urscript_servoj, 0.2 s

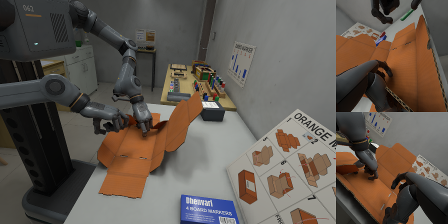R joints -7 49 -30 130 14 -49 34, 470 -170 903, 16 10 -98, 92 34 19, 31, tips 17 13 112, 27 78 112, 6 44 75, -13 40 66. L joints 47 40 -86 100 18 -43 53, 517 -7 806, 7 7 -100, -74 68 -1, 32, tips 17 -13 110, 27 -79 111, 6 -44 75, -13 -40 67. Torso joints 716. Base. Camera 737 -596 1249, -16 87 -47, 97 22 8
servoj([-0.1303, 0.8616, -0.5271, 2.2733, 0.2488, -0.8613, 0.5857]) # right
rq_move(172) # right
set_thumb([0.017, 0.013, 0.112]) # right
set_index([0.027, 0.078, 0.112]) # right
set_middle([0.006, 0.044, 0.075]) # right
set_ring([-0.013, 0.040, 0.066]) # right
servoj([0.8268, 0.6983, -1.4927, 1.7372, 0.3058, -0.7561, 0.9258]) # left
rq_move(169) # left
set_thumb([0.017, -0.013, 0.110]) # left
set_index([0.027, -0.079, 0.111]) # left
set_middle([0.006, -0.044, 0.075]) # left
set_ring([-0.013, -0.040, 0.067]) # left
set_torso([0.716])
set_base([0.000, 0.000, 0.0000])

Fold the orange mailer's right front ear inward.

servoj([-0.2035, 0.7604, -0.5284, 2.2938, 0.0613, -0.9504, 0.7004]) # right
rq_move(192) # right
set_thumb([0.018, 0.017, 0.111]) # right
set_index([0.027, 0.076, 0.111]) # right
set_middle([0.006, 0.044, 0.073]) # right
set_ring([-0.013, 0.041, 0.065]) # right
servoj([0.8291, 0.6776, -1.5052, 1.7072, 0.3180, -0.7609, 0.9192]) # left
rq_move(153) # left
set_thumb([0.018, -0.012, 0.110]) # left
set_index([0.028, -0.089, 0.114]) # left
set_middle([0.006, -0.043, 0.075]) # left
set_ring([-0.013, -0.040, 0.066]) # left
set_base([0.000, 0.000, -0.0001])
